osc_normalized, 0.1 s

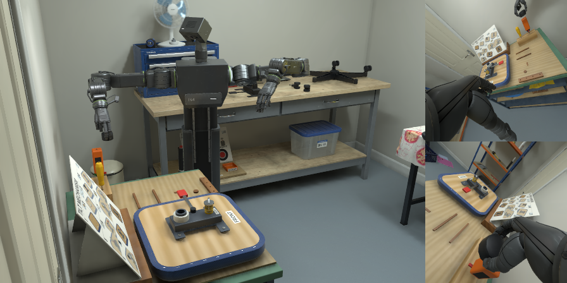R 490 -451 295, 0 -1 -100, 97 23 0, 42, tips 12 12 104, 20 66 105, 5 67 105, -9 36 47, -18 35 43. L 430 250 370, 0 0 -100, -71 70 1, 81, tips 13 10 103, 18 -89 104, 3 -90 105, -11 -90 102, -24 -88 86. Base. Camera 2146 -169 890, -93 10 -36, 11 99 -1

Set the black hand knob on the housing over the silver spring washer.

[0.047, 0.140, -0.024, -0.006, -0.009, 0.084, 0.32, 0.000, 0.000, 0.000, 0.000, 0.000, 0.000, 0.000, 0.000, 0.000, 0.000, 0.000, 0.000, 0.000, 0.000, 0.000, 0.000, 0.002, -0.001, 0.000, 0.000, 0.000, -1.00, 0.000, 0.000, 0.000, 0.000, 0.000, 0.000, 0.000, 0.000, 0.000, 0.000, 0.000, 0.000, 0.000, 0.000, 0.000, 0.000, 0.000, 0.000]
